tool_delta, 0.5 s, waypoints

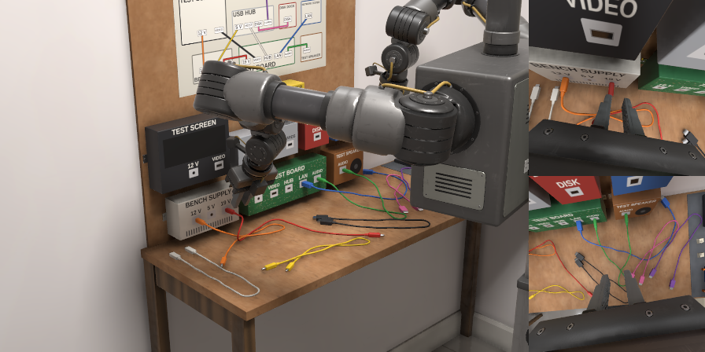R 280 565 1839, -18 97 18, 69 0 72, 26. L -75 686 1692, -32 83 46, 83 1 56, 20. Base. Camera 780, -1 35 94, 100 2 0

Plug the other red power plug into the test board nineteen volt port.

R500500500 L459559474460501559500 B500500500
